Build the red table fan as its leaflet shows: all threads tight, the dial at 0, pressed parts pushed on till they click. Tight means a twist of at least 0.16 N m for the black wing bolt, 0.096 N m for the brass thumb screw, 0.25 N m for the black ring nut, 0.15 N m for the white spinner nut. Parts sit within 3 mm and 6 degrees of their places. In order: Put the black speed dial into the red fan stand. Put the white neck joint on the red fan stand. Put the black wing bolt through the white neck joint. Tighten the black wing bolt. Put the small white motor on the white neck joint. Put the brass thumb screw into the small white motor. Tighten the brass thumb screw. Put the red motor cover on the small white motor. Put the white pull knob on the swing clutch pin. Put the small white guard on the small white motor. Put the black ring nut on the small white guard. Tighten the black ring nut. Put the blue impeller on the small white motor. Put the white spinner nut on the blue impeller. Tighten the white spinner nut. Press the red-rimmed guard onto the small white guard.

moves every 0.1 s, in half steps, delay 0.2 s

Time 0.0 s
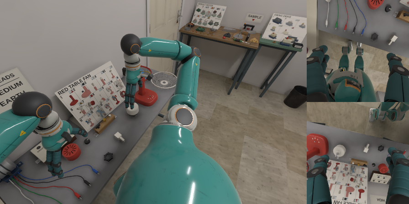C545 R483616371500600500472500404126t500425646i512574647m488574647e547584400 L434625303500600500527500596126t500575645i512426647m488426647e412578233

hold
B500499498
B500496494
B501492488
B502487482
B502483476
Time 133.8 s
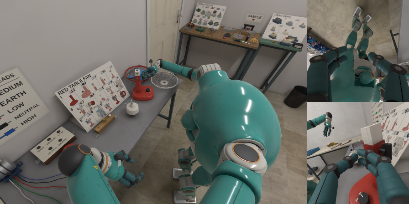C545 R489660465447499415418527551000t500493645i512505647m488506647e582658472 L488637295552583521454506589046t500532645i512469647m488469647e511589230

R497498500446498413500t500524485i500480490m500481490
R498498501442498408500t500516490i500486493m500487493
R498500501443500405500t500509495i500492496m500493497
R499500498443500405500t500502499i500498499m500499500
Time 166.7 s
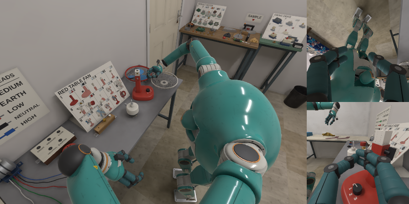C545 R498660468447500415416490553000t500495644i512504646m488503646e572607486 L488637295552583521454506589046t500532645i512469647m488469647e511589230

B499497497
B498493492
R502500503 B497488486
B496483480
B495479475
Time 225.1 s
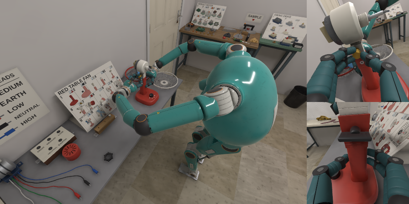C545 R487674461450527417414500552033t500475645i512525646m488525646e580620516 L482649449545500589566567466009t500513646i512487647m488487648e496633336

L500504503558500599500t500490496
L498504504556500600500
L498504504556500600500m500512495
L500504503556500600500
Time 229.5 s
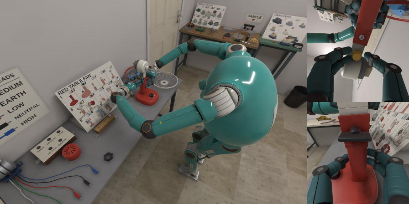C545 R487674461450527417414500552033t500475645i512525646m488525646e580620516 L481648450550500586422542546027t500522645i512479646m488479647e500646343

L500500500444500400500
L503500500444502400500
L502500499442502401500
L502500499442500401500
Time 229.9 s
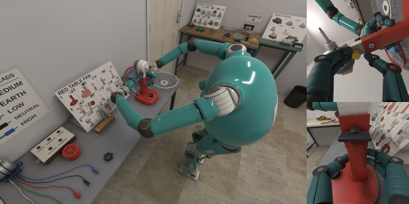C545 R487674461450527417414500552033t500475645i512525646m488525646e580620516 L481649450550499586478597514027t500522645i512479646m488479647e498640341

L502500499443500403500
L502498499445500401500t500496500i500503500m500506499
L500498500444500400500t500489500i500511500
L500498500447500407500m500506499
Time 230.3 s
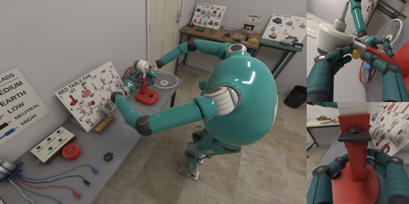C545 R487674461450527417414500552033t500475645i512525646m488525646e580620516 L482649449551499586557575467025t500522645i512479646m488479647e496634340

L500500500467500445500t500495500i500504500m500505500
L501500502489500481500t500501500i500499500m500504500
Lm500504500
L500500500505500506500t500494498i500505499m500502499
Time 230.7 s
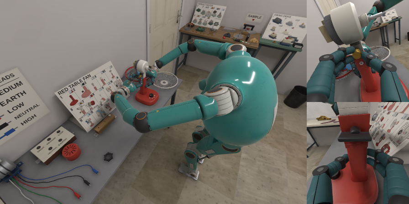C545 R487674461450527417414500552033t500475645i512525646m488525646e580620516 L482649449551499586581533452013t500515646i512485647m488486647e495630340

L500502500525500544500t500486494i500511496m500507497
L500502500545500581500t500483493i500513495m500509496
L498502501554500594500i500513495
L498502501557500597500t500484493i500514495m500510496
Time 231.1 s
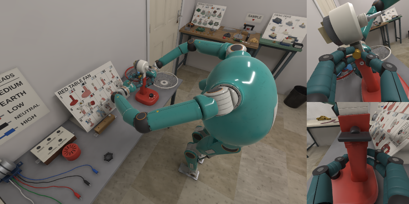C545 R487674461450527417414500552033t500475645i512525646m488525646e580620516 L482649449551500586571556458010t500513645i512485647m488488646e495633340

L498502501556500600500t500483492i500516494m500511495
L498502501556500600500t500481491i500517493m500513494
L498500501556500600500t500482491
L500500500556500600500m500512495
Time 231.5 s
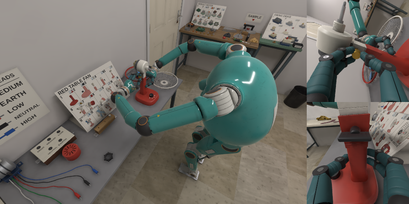C545 R487674461450527417414500552033t500475645i512525646m488525646e580620516 L481649450551500586510599495009t500512645i512485647m488488646e498639341

L500502500556500600500
L500502500557500597500
L501502502555502599500
L501502502556500600500t500483492
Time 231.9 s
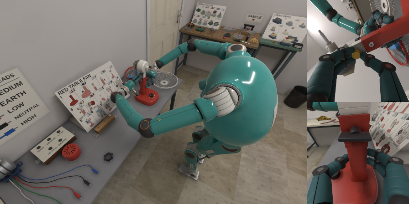C545 R487674461450527417414500552033t500475645i512525646m488525646e580620516 L481648450550499586440572535008t500512645i512486647m488488646e500645343

L503504500556500600500
L503504500556500600500
L503504500555500599500
L503506500555500599500
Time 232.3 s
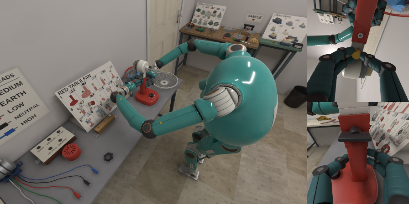C545 R487674461450527417414500552033t500475645i512525646m488525646e580620516 L481648450550499586414493550008t500512645i512486647m488488646e503651345

L503506500556500600500
L503506500556500600500
L503506500555500599500t500483492i500516494m500510496
L501506502555500599500
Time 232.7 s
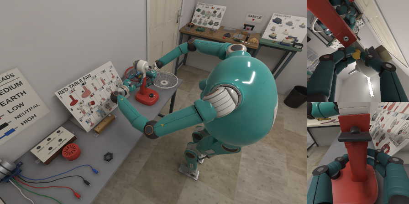C545 R487674461450527417414500552033t500475645i512525646m488525646e580620516 L481647450550499586449419529008t500513645i512486646m488488646e506655348

L501506502556500600500
L502506503556500600500
L504506502556500600500
L501506502553500593500
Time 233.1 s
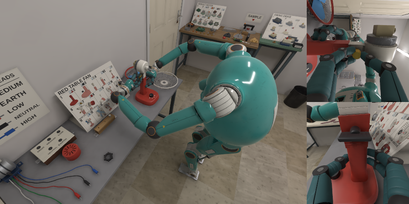C545 R487674461450527417414500552033t500475645i512525646m488525646e580620516 L481647449550499586521403487008t500513645i512487647m488489645e508659351

L501506502531500556500
L501504502510500520500
Lt500483493i500514494m500508497
hold
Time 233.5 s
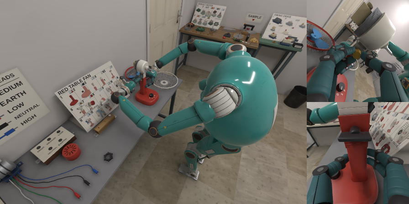C545 R487674461450527417414500552033t500475645i512525646m488525646e580620516 L482648449550499586566436461008t500513645i512486647m488489645e510661353

Lt500487495i500511496m500506498
Lt500496498i500504499m500502499
Lt500501500i500499500m500499500
Lt500502500i500498500m500498500
L502502503495500494500t500502500i500496500m500496500
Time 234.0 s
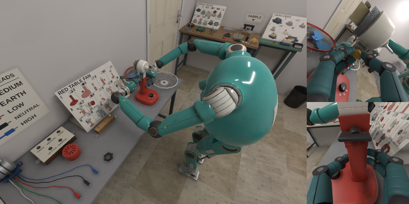C545 R487674461450527417414500552033t500475645i512525646m488525646e580620516 L482648449550499586566436461011t500515646i512486647m488488646e510661353

L502502503476500458500t500503500i500496500m500495500
L498498501455500419500t500506499i500494499m500494500
L497498502443500403500t500506499m500494500
L498498501442502401500i500497500m500496501
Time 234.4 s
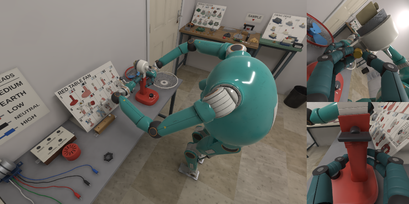C545 R487674461450527417414500552033t500475645i512525646m488525646e580620516 L482648449550499586542413474020t500519646i512481647m488484646e509660351

L498500501444500400500t500501500i500499500
L498502501444500400500
L498500501444500400500m500499500
L497500500442500401500
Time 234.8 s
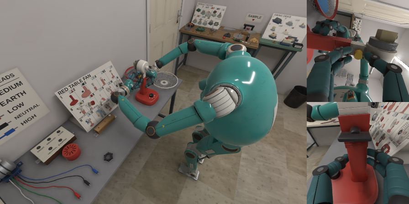C545 R487674461450527417414500552033t500475645i512525646m488525646e580620516 L481648450551499586469406517027t500523645i512479646m488480647e506656348

L498502501442500401500
L498502501444500400500
L500502500445500401500
L500502500443500403500
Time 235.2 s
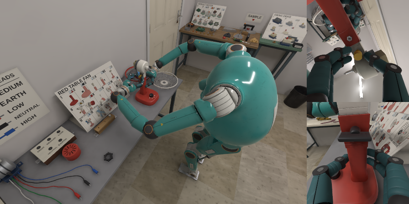C545 R487674461450527417414500552033t500475645i512525646m488525646e580620516 L481648450551499586418467548027t500522645i512479646m488479646e503651346

L500502500442500401500
L500502500444500400500
L500502500444500400500
L502502499442500401500
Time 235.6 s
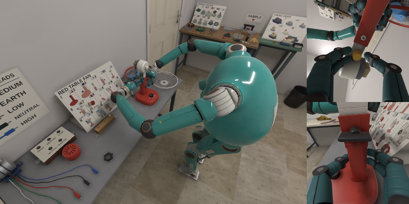C545 R487674461450527417414500552033t500475645i512525646m488525646e580620516 L481649450550499586426551544027t500522645i512479646m488479646e501646343

L502500499443500403500
L502500499445500401500
L500500500444500400500
L502500499444500400500
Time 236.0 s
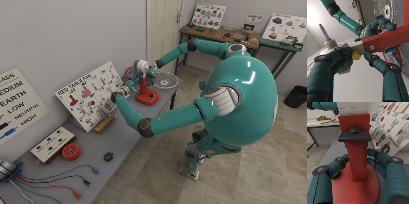C545 R487674461450527417414500552033t500475645i512525646m488525646e580620516 L481649450550499586486599509027t500522645i512479646m488479646e498640341

L502500499445500401500
L502500499445500401500t500497500i500504500m500504500
L500498500442500401500t500489500i500511500m500511500
L500498500447502407500t500495499i500503499m500504499
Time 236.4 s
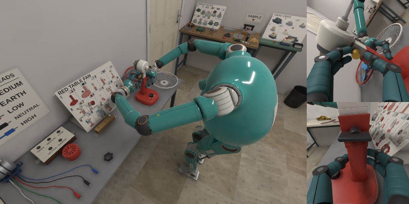C545 R487674461450527417414500552033t500475645i512525646m488525646e580620516 L482649449550499586557576468025t500522645i512479646m488479646e496634340

L500498500469500444500t500499500i500502500m500502500
L500500500489500481500t500498500i500502500m500502500
Lt500490497i500508498m500508498
L501502502504500509500t500483493i500513495m500513495
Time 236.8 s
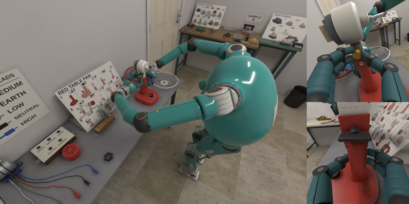C545 R487674461450527417414500552033t500475645i512525646m488525646e580620516 L482649449551499586581534453015t500517645i512484646m488485646e495630341

L501502502525500544500t500481491i500516494m500515494
L500502500545500578500
L498502501554500594500t500482491i500516493m500514494
L498502501555500599500
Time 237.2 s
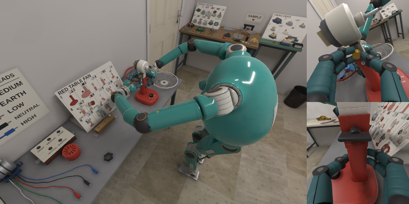C545 R487674461450527417414500552033t500475645i512525646m488525646e580620516 L482649450550499586566565462009t500513644i512486646m488488646e495633340

L500502500556500600500
L500502500556500600500
L498502501556500600500
L500502500556502600500
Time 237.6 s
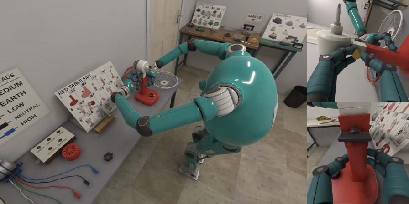C545 R487674461450527417414500552033t500475645i512525646m488525646e580620516 L481649450550499587490599507008t500513644i512486646m488488646e498639341

L500502500555502599500
L500502500555500599500
L501502502558500599500
L501502502556500600500
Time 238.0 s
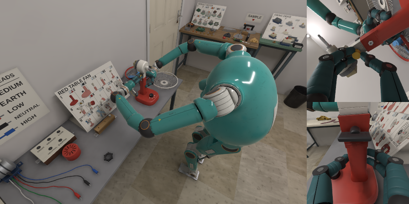C545 R487674461450527417414500552033t500475645i512525646m488525646e580620516 L481648450550499586428555543008t500513644i512486646m488488646e500645343

L503504500555500599500
L503504500555500599500
L502504499556500600500
L503504500556500600500
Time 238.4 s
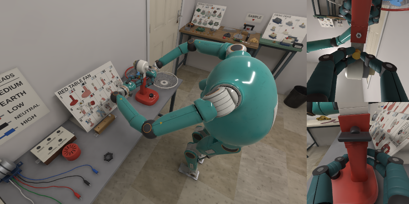C545 R487674461450527417414500552033t500475645i512525646m488525646e580620516 L481648450551499586417471548008t500513644i512486646m488489645e503651345

L503506500555500599500
L501506502555500599500
L503506500556500600500
L501506502556500600500
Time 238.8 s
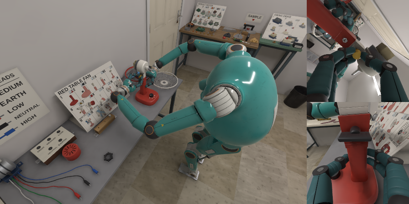C545 R487674461450527417414500552033t500475645i512525646m488525646e580620516 L481647450551499586457413524008t500513644i512487646m488489645e505655348

L501506502555500599500i500515494m500512495
L501506502555500599500
L501506502556500600500
Ri500485496m500482494 L501506502553500593500
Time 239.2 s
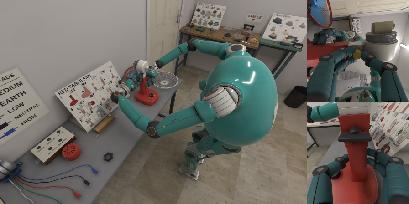C545 R487674461450527417414500552033t500475645i512525646m488525646e580620516 L482648449551499586539411477008t500514644i512487646m488490645e508659351

L501506502531500556500
L501504502511500519500
hold
hold
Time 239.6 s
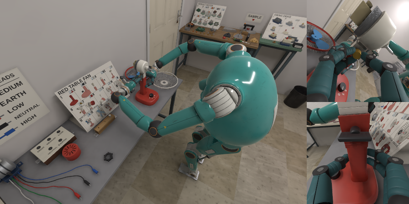C545 R487674461450527417414500552033t500475645i512525646m488525646e580620516 L482648449551499586566436461008t500514644i512487646m488490645e510661353

Lt500485494i500511496m500508497
Lt500495498i500504499m500503499
L501504502498500501500t500501500i500499500m500499500
L501502502495500494500t500502500i500498500m500498500
L500502503475500456500t500502500i500496500m500496500
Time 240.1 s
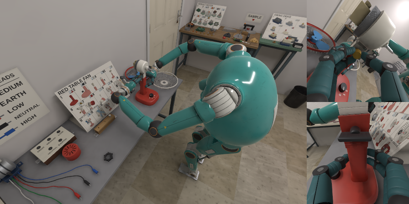C545 R487674461450527417414500552033t500475645i512525646m488525646e580620516 L482648449550499586566436461011t500516645i512486646m488489646e510662353

L500500503452500418500t500503500i500496500m500495500
L500498503443500403500t500505500i500495500m500493501
L500498503444500400500t500505500m500494501
L498500501444500400500t500503500
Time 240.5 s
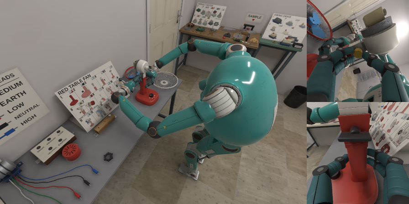C545 R487674461450527417414500552033t500475645i512525646m488525646e580620516 L482648450550500586516402490021t500520645i512481646m488483646e508659351

L497500500444500400500m500497500
L498500501444500400500m500498500
L498502501443500403500
L498502501443502403500
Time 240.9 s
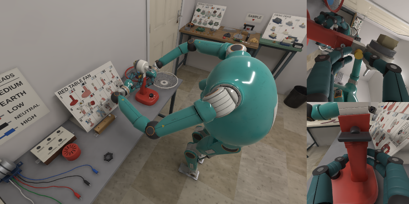C545 R487674461450527417414500552033t500475645i512525646m488525646e580620516 L481648450550499586452416527026t500522645i512480646m488480646e505655347

L497502500444500400500
L498502501444500400500
L500502500444500400500
L500502500442500401500
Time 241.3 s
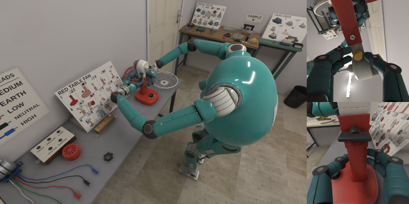C545 R487674461450527417414500552033t500475645i512525646m488525646e580620516 L481648450551499586414499551026t500522645i512480646m488479646e502650345

L502502499443500403500
L500500500445500401500
L500502500444500400500
L500500500442500401500
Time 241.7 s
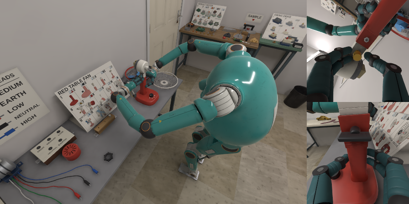C545 R487674461450527417414500552033t500475645i512524646m488525646e580620516 L481649450551499586437568537026t500522645i512480646m488479646e500645342

L502500499442500401500
L502500499445500401500
L502502499445500401500
L502500499444500400500
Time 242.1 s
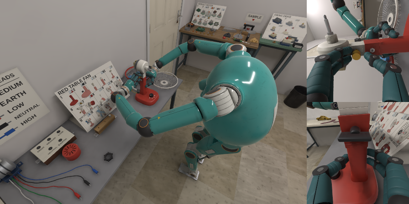C545 R487674461450527417414500552033t500475645i512524646m488525646e580620516 L482649450550499586505600498026t500522645i512480646m488479646e497639341

L503498500444500400500t500497500i500503500m500504500
L503498500442500401500t500489500i500510500m500510500
L502498499448502409500t500495499i500503499m500503499
L499498498469500444500t500499500i500499500m500502500
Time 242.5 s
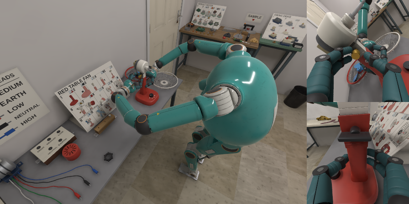C545 R487674461450527417414500552033t500475645i512524646m488525646e580620516 L482649450550500586574551457016t500516645i512484646m488484647e495632340

L500502500489500481500t500499500i500501500m500502500
Lt500491497i500508498m500508498
L500500500505500506500t500483493i500514495m500514495
L500502500524500542500t500481491i500517494m500516494
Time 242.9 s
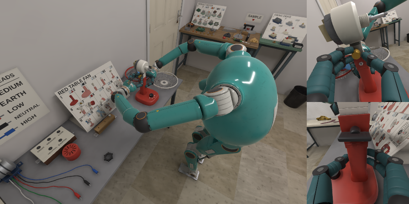C545 R487674461450527417414500552033t500475645i512524646m488525646e580620516 L482649450551499586581534453013t500514645i512484646m488485647e495630341

L500502500544500580500i500516494m500514494
L500502500555500596500i500516494m500514494
L498502501558500599500
L498502501556500600500
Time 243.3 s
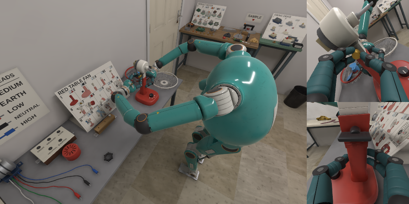C545 R487674461450527417414500552033t500475645i512524646m488525646e580620516 L482649450551499586552580470009t500512644i512486646m488487646e496634340

L498502501556500600500
L498500501555500599500
L500500500555500599500
L500502500556500600500
